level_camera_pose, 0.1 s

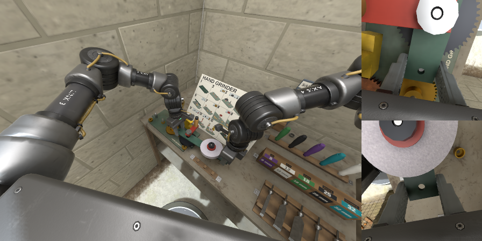R 195 503 215, 1 100 0, 68 0 73, 40. L -5 560 401, 14 98 -12, -68 0 -74, 40. Base. Camera 619, 0 76 65, 100 0 0
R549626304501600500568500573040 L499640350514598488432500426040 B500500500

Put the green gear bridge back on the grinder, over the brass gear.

R548625304501600500568500573030 L498640350514598488432500426000
